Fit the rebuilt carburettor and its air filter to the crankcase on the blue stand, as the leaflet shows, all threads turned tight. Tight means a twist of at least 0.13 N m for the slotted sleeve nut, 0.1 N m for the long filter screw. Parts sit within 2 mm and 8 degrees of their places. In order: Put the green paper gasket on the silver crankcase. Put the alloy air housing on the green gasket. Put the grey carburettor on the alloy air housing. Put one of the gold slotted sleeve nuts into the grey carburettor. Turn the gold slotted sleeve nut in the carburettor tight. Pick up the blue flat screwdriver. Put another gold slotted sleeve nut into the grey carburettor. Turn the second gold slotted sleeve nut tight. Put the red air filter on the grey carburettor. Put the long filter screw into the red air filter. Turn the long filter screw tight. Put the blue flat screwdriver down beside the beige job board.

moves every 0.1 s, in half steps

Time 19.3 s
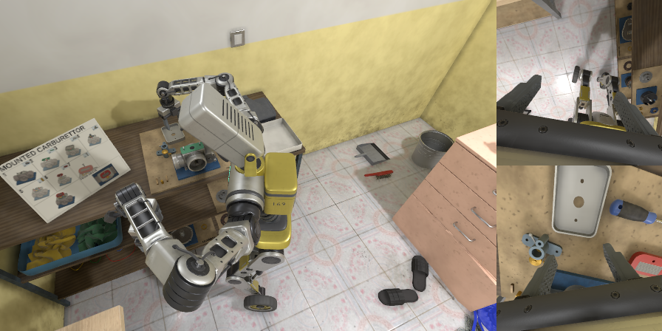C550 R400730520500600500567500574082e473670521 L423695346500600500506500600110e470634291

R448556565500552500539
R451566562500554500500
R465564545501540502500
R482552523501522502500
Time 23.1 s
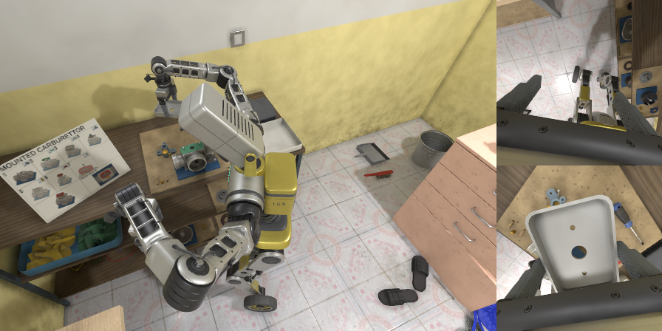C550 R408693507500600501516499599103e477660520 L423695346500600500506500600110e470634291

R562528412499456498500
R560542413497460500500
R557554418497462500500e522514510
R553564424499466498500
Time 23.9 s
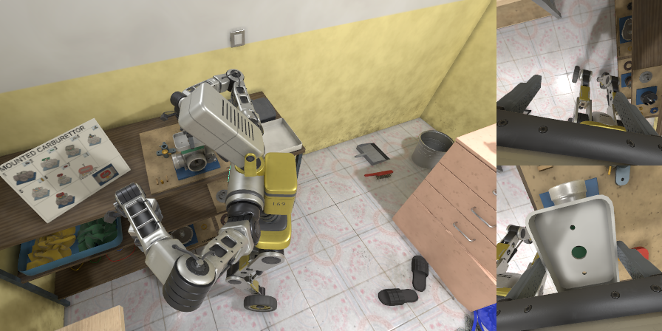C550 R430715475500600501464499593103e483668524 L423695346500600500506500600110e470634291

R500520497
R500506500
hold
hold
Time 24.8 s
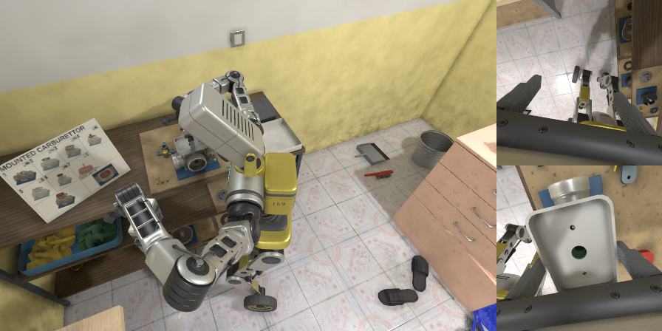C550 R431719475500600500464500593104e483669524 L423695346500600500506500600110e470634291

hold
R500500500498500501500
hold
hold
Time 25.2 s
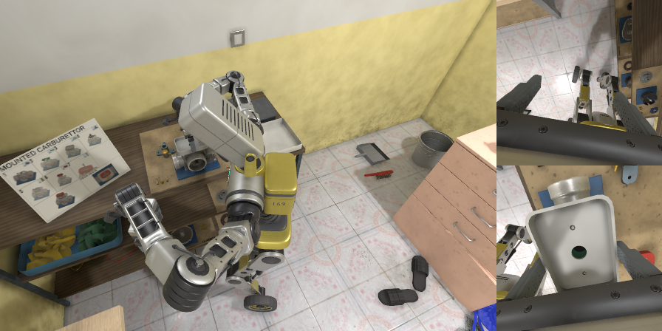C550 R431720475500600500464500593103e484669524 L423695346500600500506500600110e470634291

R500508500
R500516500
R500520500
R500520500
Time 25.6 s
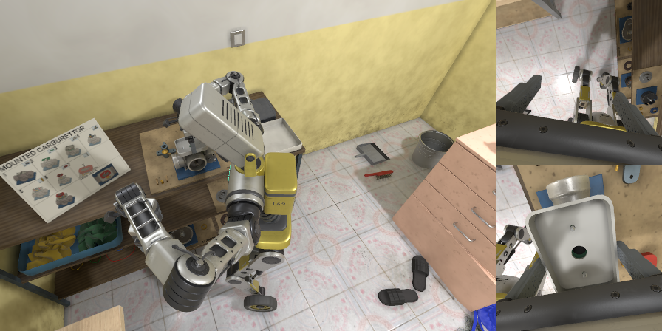C550 R431723475500600500464500593103e483670524 L423695346500600500506500600110e470634291

R500514500
R500508500
hold
hold
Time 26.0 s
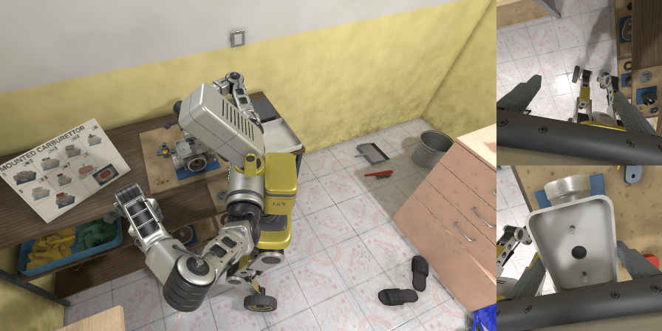C550 R430725475500600500464500593103e483671524 L423695346500600500506500600110e470634291

R502502499500500500510
hold
R500502500
hold
R500492500
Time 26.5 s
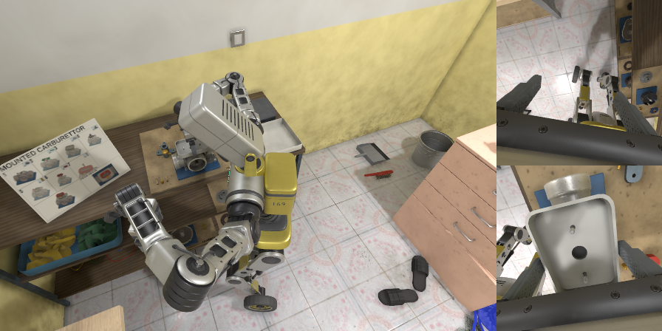C550 R431725475500600500464500593110e483671525 L423695346500600500506500600110e470634291

R500476500
R491458505500494500500
R475446513500482500500
R451446523500466500500e480470488
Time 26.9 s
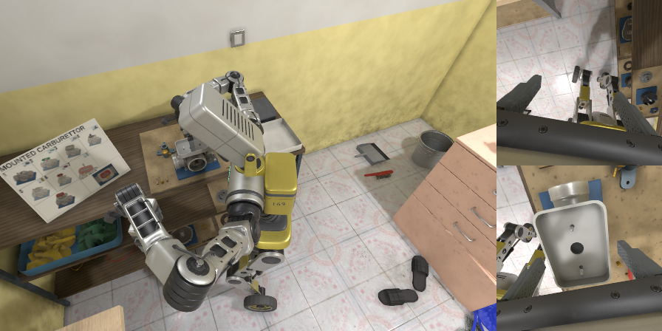C550 R428717476499600500458500591110e482669524 L423695346500600500506500600110e470634291

R426456533502450499500
R408472543502438499500
R401492547500428500500
R404512547500422500500
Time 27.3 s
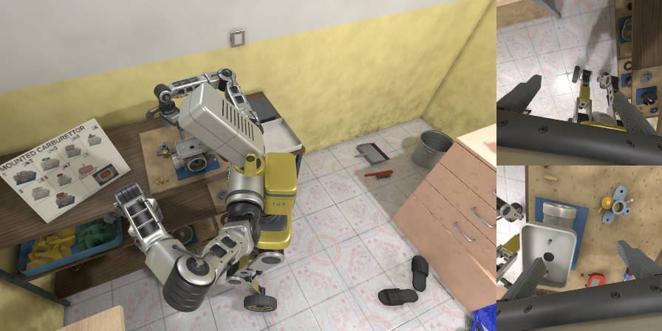C550 R410711485500600500423500564110e473663519 L423695346500600500506500600110e470634291

R407532545500420500500
R416556540501420502500
R431578532500424503500e456522479
R450590524500434503500e466526484
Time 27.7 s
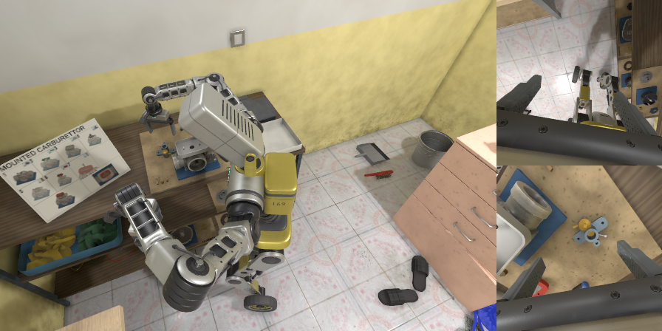C550 R392721493501600499400501510110e461666514 L423695346500600500506500600110e470634291

R469592516501446502500
R484580509501462502500
R495558504501478502500
R500534500
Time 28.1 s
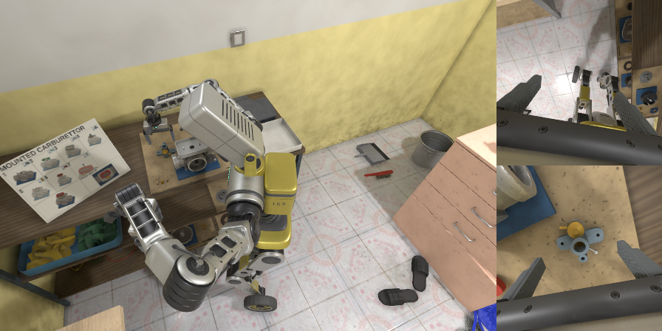C550 R387738496500600500402500480110e457672512 L423695346500600500506500600110e470634291

R500514500500498500500
R500504500
hold
hold
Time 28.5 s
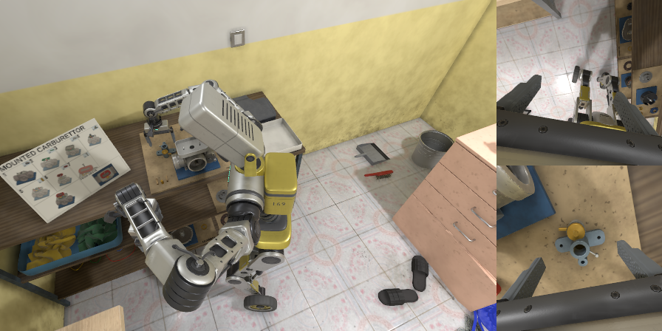C550 R387740496500600500402500479110e457673512 L423695346500600500506500600110e470634291

R501514502500500500460
R500530503500500500460
R500542503500500500460
R500546500500500500477
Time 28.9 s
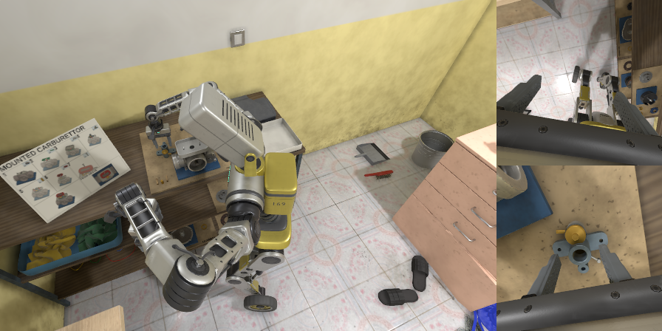C550 R387747496500600500402500479048e456675512 L423695346500600500506500600110e470634291

R500540500
R500528500
R500514500
hold
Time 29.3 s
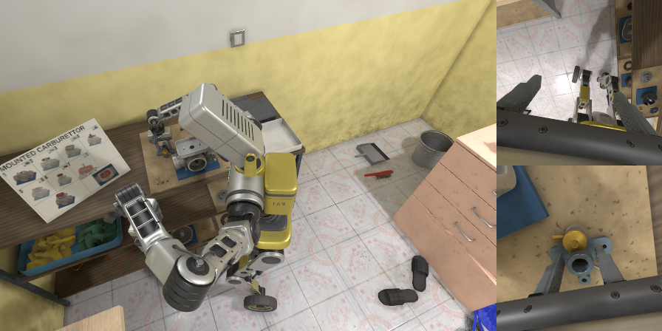C550 R387752496500600500402500479047e455678512 L423695346500600500506500600110e470634291

hold
R500500500498500501460
R500500500498500501460
R500500500500500500460
hold
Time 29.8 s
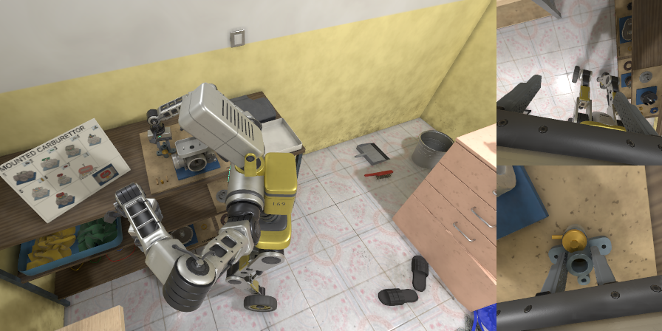C550 R387752496500600500402500479035e455678512 L423695346500600500506500600110e470634291

R500496500
R500484500
R500466500
R500440500
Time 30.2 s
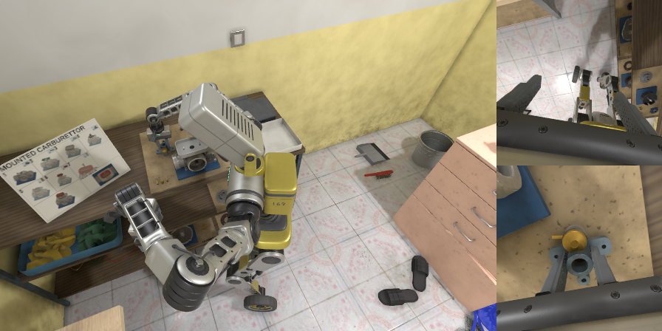C550 R387747496500600500402500479035e456677512 L423695346500600500506500600110e470634291

R502416499e510464502
R503402497500498500500e511458501
R507396496500496500500
R515396493500494500500
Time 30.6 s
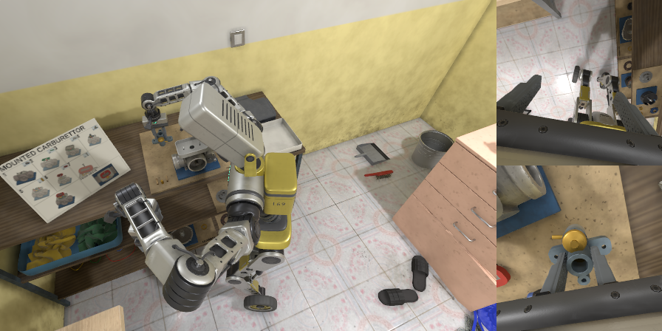C550 R389726496500600500403500477035e458669513 L423695346500600500506500600110e470634291

R524398488500494500500
R537406482500494500500
R550414476500492500500
R565428469500492500500
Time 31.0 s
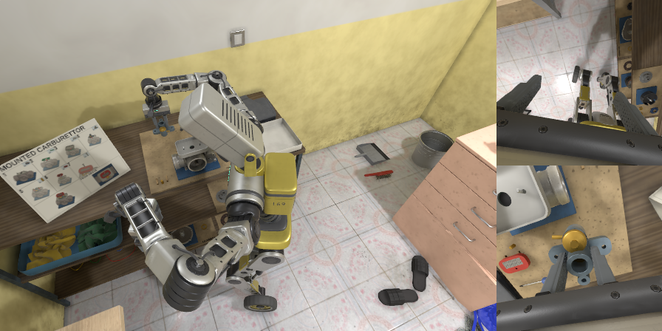C550 R396709492499600500404499472035e464663515 L423695346500600500506500600110e470634291

R576444462500494500500e545484519
R585468458500494500500e548494523
R592490454499492498500e548504523
R592510454499492498500
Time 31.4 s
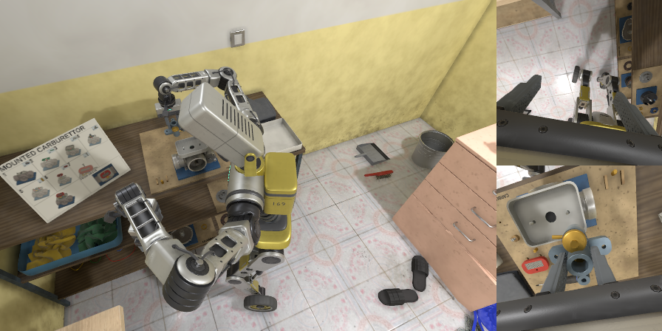C550 R416701482499600500406499466035e475662520 L423695346500600500506500600110e470634291

R586526456499494498500
R571542464499496498500
R555550472
R531546484499498498500
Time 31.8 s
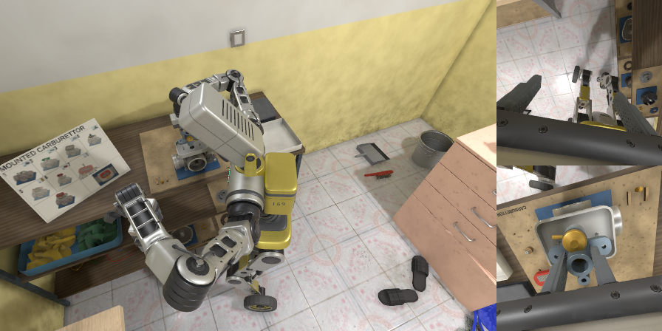C550 R431711475499600500407499464035e482667524 L423695346500600500506500600110e470634291

R510534494
R502518499
R500504500
hold
hold
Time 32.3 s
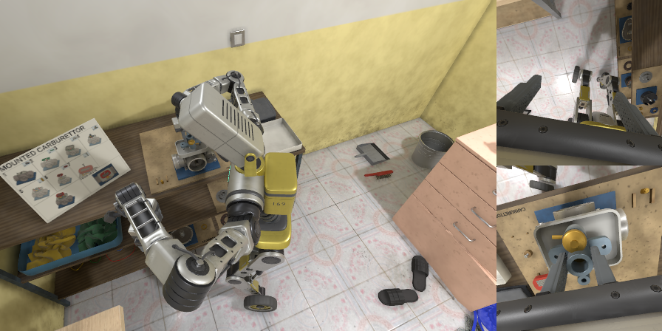C550 R431714475499600500407499463035e483669524 L423695346500600500506500600110e470634291

R499498498
R499500498
R499506498499502498500
R500508500
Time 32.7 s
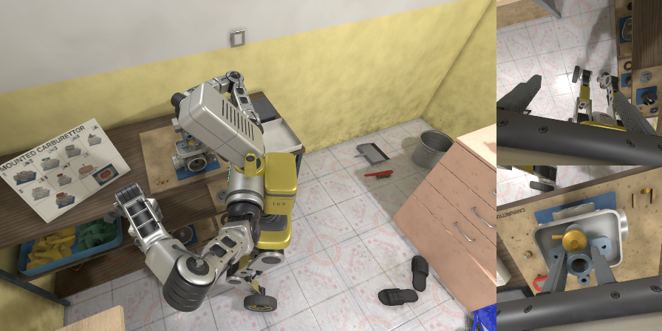C550 R431715474500600499407500464035e483669524 L423695346500600500506500600110e470634291

R500506500500500500500
hold
hold
hold
R500504500
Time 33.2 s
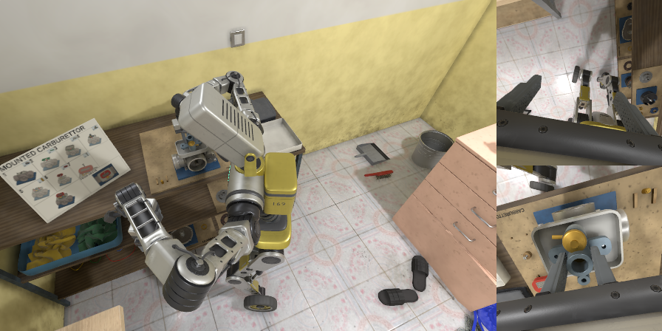C550 R431716475500600499407500464035e483670524 L423695346500600500506500600110e470634291

R500512500
R500514500
R500512500
R502510499
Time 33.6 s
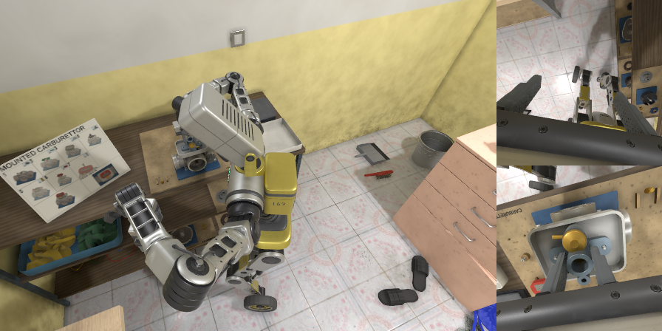C550 R431719475500600499407500464035e483671524 L423695346500600500506500600110e470634291

R500506500
R500502500
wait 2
R500502500500500500510
R500502500500500500508
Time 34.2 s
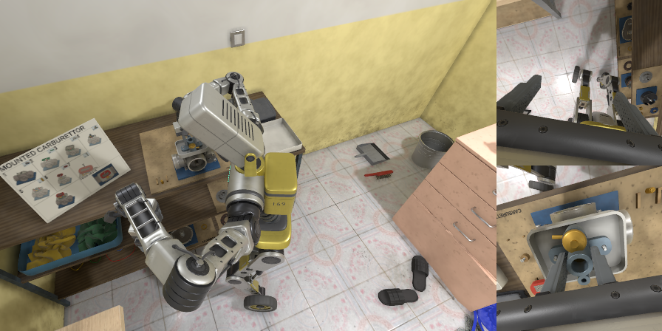C550 R431720474500600499407500464044e483671524 L423695346500600500506500600110e470634291

hold
hold
R500490500
R500472500
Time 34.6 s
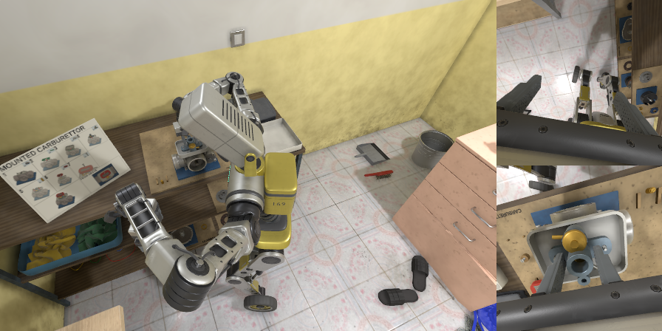C550 R431720475500600499407500464043e483671524 L423695346500600500506500600110e470634291

R497448497500494500500
R491426492500482500500e485466489
R474432478500468500500
R451462460500456500500
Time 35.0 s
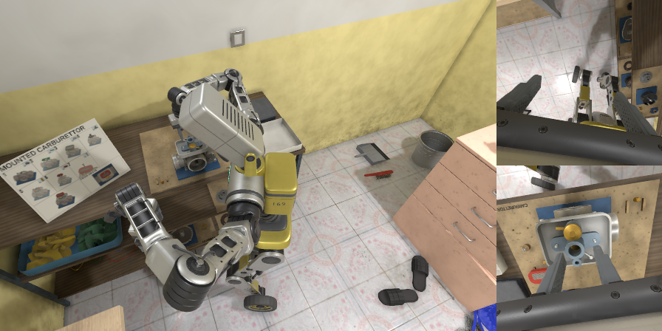C550 R429707473500600499411499455043e479665522 L423695346500600500506500600110e470634291

R432500447502442499500
R422534438500426500500
R419560435500414500500e416496450
R423574439500408500500
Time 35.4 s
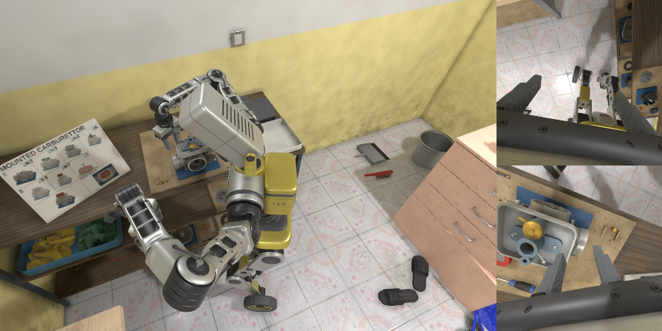C550 R414710461501600500442500419043e461661512 L423695346500600500506500600110e470634291

R427584444500408503500
R432592447500412503500
R443594454500422503500
R453594463498434501500e454538458
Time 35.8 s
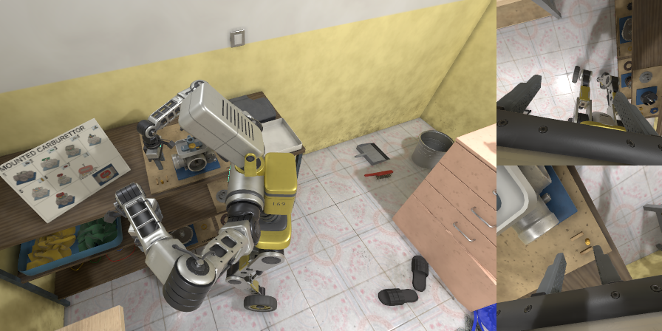C550 R398730448501600500512500401043e446668501 L423695346500600500506500600110e470634291

R468584477498452501500
R483566489501472502500
R495540497501486502500
R500516500
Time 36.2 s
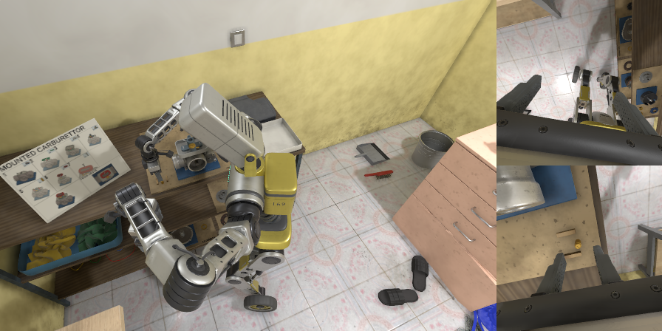C550 R393745444500600501536500407043e441674496 L423695346500600500506500600110e470634291

hold
hold
hold
R498514501500500500482
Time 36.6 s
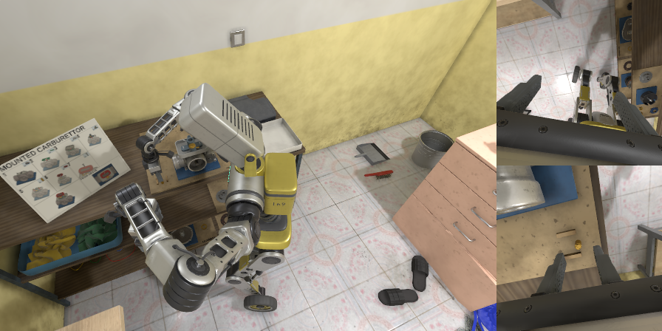C550 R393745445500600500537500407043e441674496 L423695346500600500506500600110e470634291

R497526503
R497536503497500500500
R497536503
R500532503
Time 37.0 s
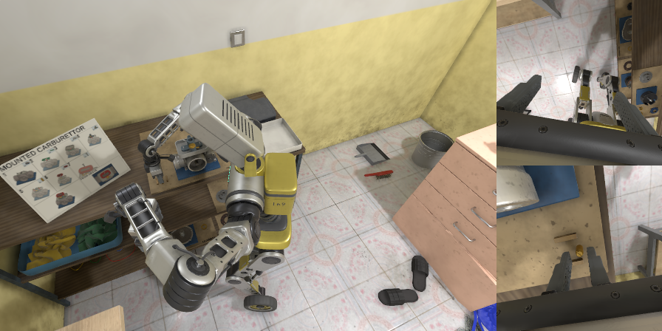C550 R392753445500600499537499407025e440678496 L423695346500600500506500600110e470634291

R500524500
R500514500
hold
hold
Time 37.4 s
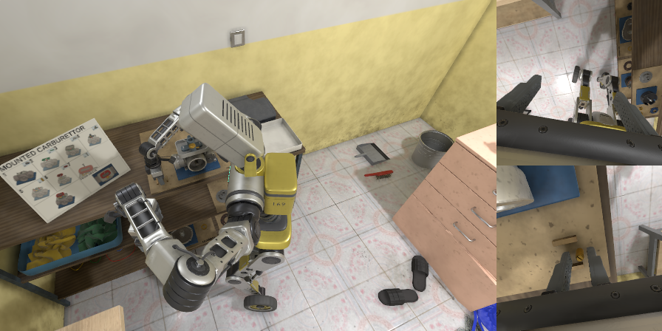C550 R392755445500600499537499407025e440680496 L423695346500600500506500600110e470634291

R500498500500500500475
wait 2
R500500500
R500498500
R500484500500504500500
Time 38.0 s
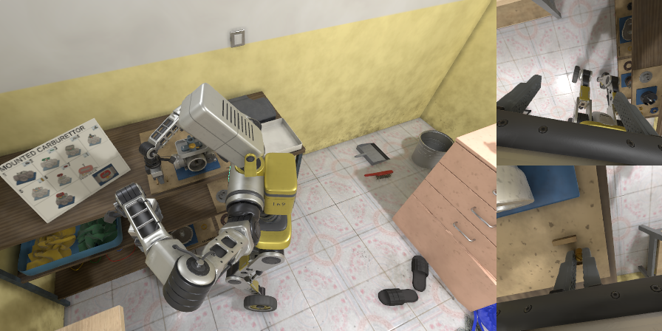C550 R393755445500600499537499407011e440679496 L423695346500600500506500600110e470634291

R501462502500510500500
R511436509500532500500
R521418519500556500500
R532414528502578499500e536450533
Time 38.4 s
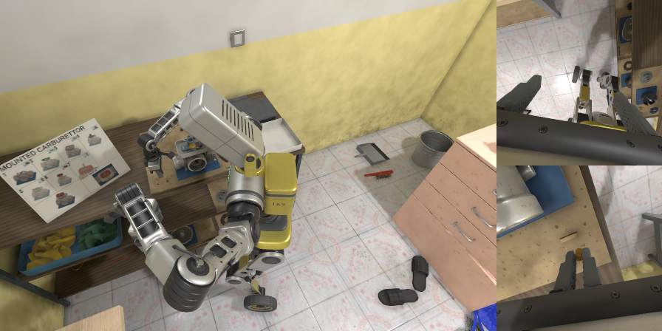C550 R394745447500600499520499402011e443674499 L423695346500600500506500600110e470634291

R538416533500590497500
R541424539500594497500
R542430540500596500500
R545434541500598500500
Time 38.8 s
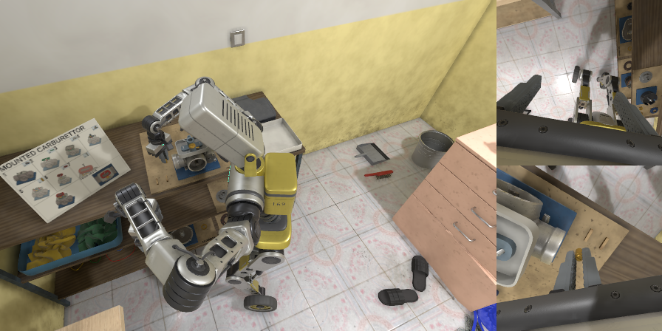C550 R403725455499600500446499416011e454665508 L423695346500600500506500600110e470634291

R550438544500596497500e557476536
R554442551500596497500e563480538
R558450556502592499500e568494540
R555480550500574500500e564506535
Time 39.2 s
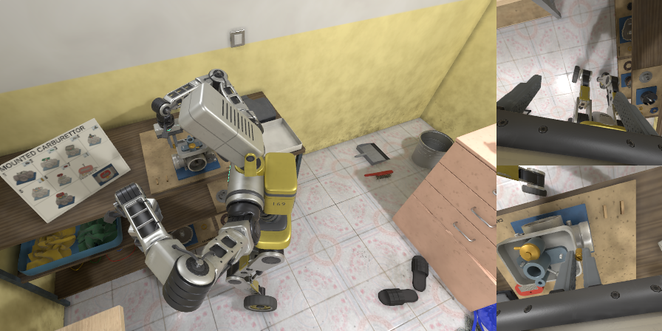C550 R415712466500600500404500471011e467662516 L423695346500600500506500600110e470634291

R543510539499552498500e550518528
R524528522500530497500
R508532506502514499500
R500522500
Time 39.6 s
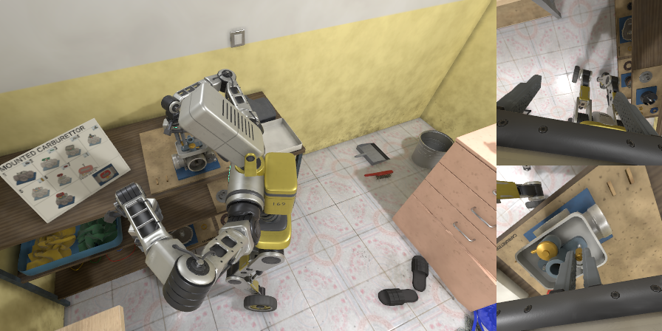C550 R421717472500600500400500498011e474665520 L423695346500600500506500600110e470634291

hold
hold
hold
R497500500
R497502500
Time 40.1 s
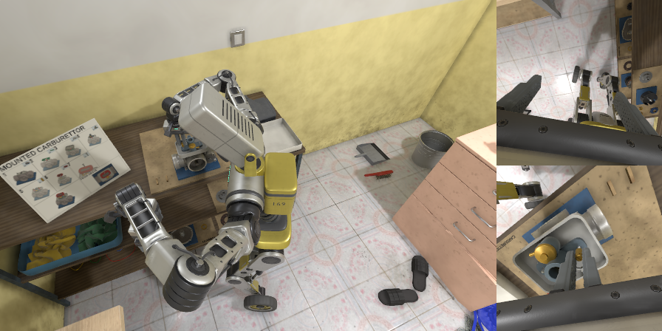C550 R421718472500600500400500498011e474666520 L423695346500600500506500600110e470634291

R499506498
R500508500
R500510500
R500510500
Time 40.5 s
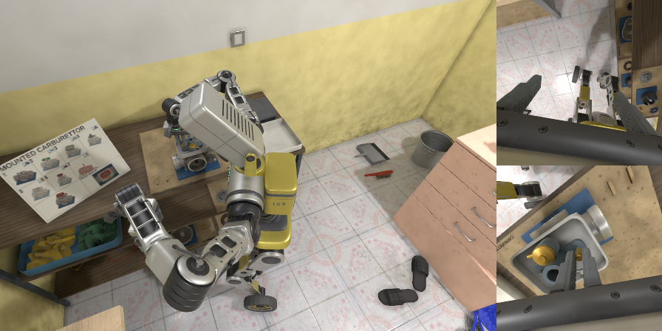C550 R421719472500600500400500498011e474666521 L423695346500600500506500600110e470634291

hold
hold
R498504501500546500500
R498504501500592500500
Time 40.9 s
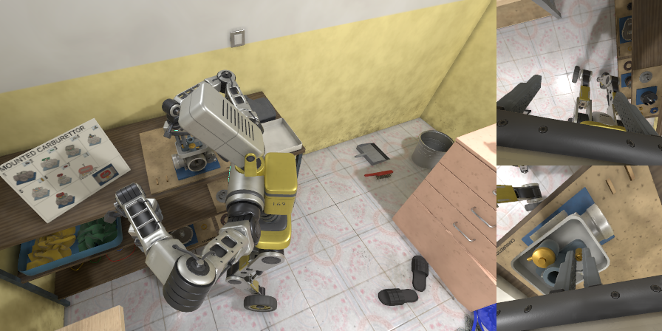C550 R421720472500600500401500511011e474666521 L423695346500600500506500600110e470634291

R498502501500608500500e502494499
R498502501500610500500
R498502501500610500500
R498502501500610500500e502492499
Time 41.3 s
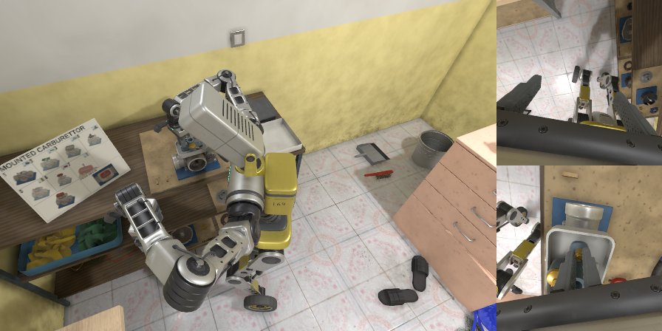C550 R421720472500600500439500580011e474666520 L423695346500600500506500600110e470634291

R498502501500610500500
R498502501500610500500
R498502501500610500500
R498502501500610500500e500492497
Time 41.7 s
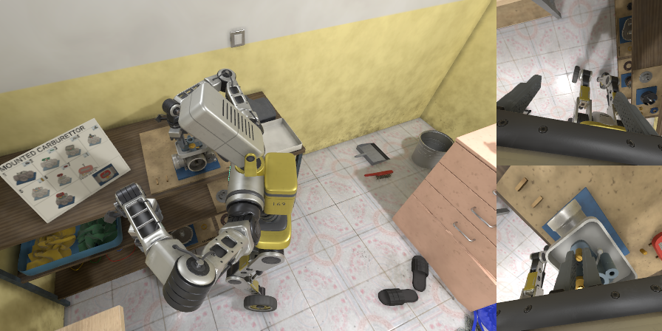C550 R421720472500600500518500598011e475665520 L423695346500600500506500600110e470634291

R498502501500608500500
R498500501500608500500
R498500501500610500500e500492497
R498500501500610500500
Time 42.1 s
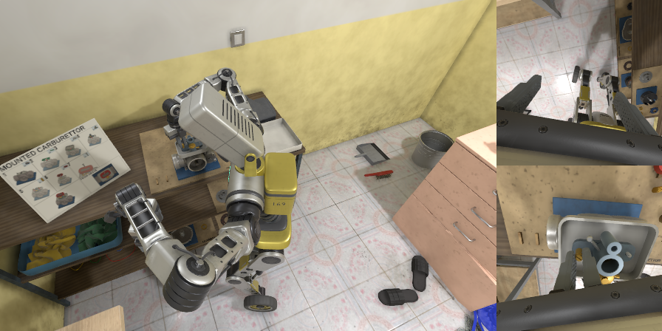C550 R421720472500600500584500554011e475663520 L423695346500600500506500600110e470634291

R500500500500610500500
R500500500500608500500e500490497
R500500500500608500500
R500500500500602500500
